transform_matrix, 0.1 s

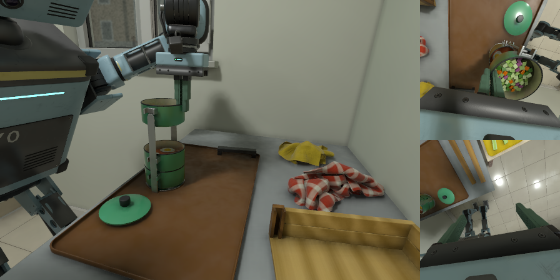R 418 -272 343, 0 0 -100, 0 -100 0, 110. L 482 179 221, -1 0 -100, -98 -18 1, 4. Base. Camera 774 -280 324, -40 85 -33, 90 44 3
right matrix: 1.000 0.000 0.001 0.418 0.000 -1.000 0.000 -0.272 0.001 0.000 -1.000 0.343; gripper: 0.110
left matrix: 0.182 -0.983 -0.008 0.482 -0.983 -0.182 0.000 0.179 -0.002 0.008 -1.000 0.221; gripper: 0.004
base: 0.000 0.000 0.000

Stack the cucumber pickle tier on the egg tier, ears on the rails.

left matrix: 0.181 -0.983 -0.013 0.482 -0.984 -0.180 -0.007 0.179 0.005 0.014 -1.000 0.195; gripper: 0.000
